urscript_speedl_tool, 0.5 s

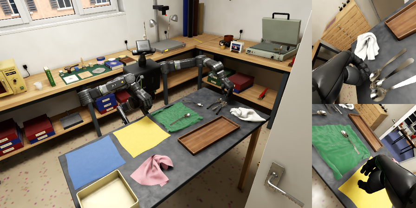R -116 707 1074, 0 100 0, 83 0 -56, 21, tips 15 29 124, 21 64 125, 4 65 125, -12 65 121, -28 66 110. L 469 742 1205, 0 100 0, -66 0 75, 0, tips 15 -39 124, 24 -53 125, 6 -53 125, -10 -41 61, -22 -40 56. Base. Camera 823, -4 54 84, 100 8 0

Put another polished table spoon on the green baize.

speedl(in_tool([0.000, 0.000, 0.000, 0.00, 0.00, 0.00]), a=5) # right
rq_move(201) # right
set_thumb([0.000, 0.000, 0.000]) # right
set_index([0.000, 0.000, 0.000]) # right
set_middle([0.000, 0.000, 0.000]) # right
set_ring([0.000, 0.000, 0.000]) # right
set_little([0.000, 0.000, 0.000]) # right
speedl(in_tool([0.140, 0.023, 0.031, 0.00, 0.00, -0.08]), a=5) # left
rq_move(188) # left
set_thumb([0.000, 0.012, 0.000]) # left
set_index([-0.002, -0.015, 0.000]) # left
set_middle([-0.001, -0.012, 0.000]) # left
set_ring([0.000, 0.000, 0.005]) # left
set_little([0.000, 0.000, 0.003]) # left
set_base([0.000, 0.000, 0.000])
